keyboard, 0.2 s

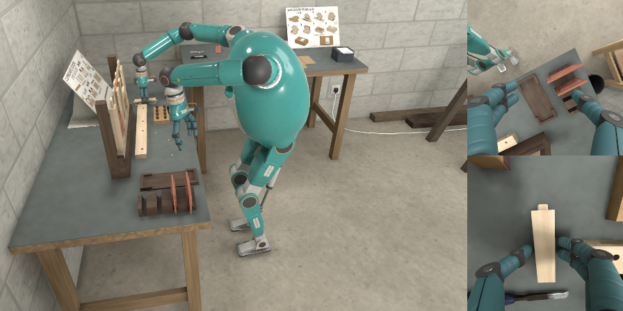R -492 921 1874, 0 100 1, 24 0 -97, 40, tips 0 -29 146, 12 28 146, -12 28 147. L -162 700 1111, 18 98 -7, -33 -1 -94, 84, tips 0 51 145, 12 -50 147, -12 -50 147. Base. Camera 1703, 1 57 82, 100 -1 0

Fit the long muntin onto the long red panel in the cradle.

R> d1 f1
